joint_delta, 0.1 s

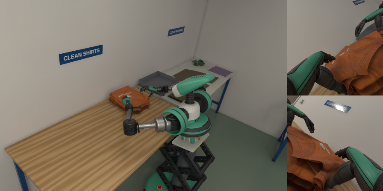R joints 84 66 -88 95 1 10 78, 647 -201 891, 51 42 -75, 58 48 66, 96, tips 21 -10 124, 21 104 125, 4 106 126, -12 107 121, -28 103 103. L joints 91 54 -96 104 -8 -16 92, 636 71 889, 52 -38 -77, -62 45 -64, 96, tips 23 10 124, 21 -102 126, 4 -106 126, -13 -107 122, -27 -101 104. Torso joints 181. Base. Camera -441 1274 1964, 51 -69 -51, -75 -65 11

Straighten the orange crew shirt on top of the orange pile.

R469509533490513522481500t498498499i500502500m500501500r500500500l500502499 L455518544500460520516499t497503500i500496498m500500500r500500500l499497498
